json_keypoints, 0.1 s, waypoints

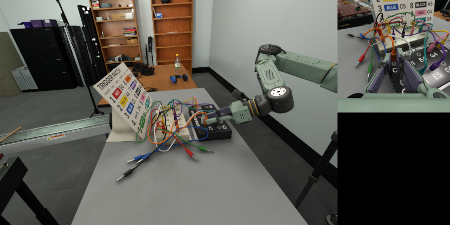R 736 76 94, 89 -8 -44, -10 -99 -1, 13. Base. Camera 761 645 447, 22 -84 -49, -97 -22 -6
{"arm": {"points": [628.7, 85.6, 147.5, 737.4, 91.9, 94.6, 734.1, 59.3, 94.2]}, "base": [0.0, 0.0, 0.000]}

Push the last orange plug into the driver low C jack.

{"arm": {"points": [637.0, 85.8, 154.3, 737.9, 85.5, 88.5, 735.6, 65.3, 88.3]}, "base": [0.5, 0.3, 0.000]}
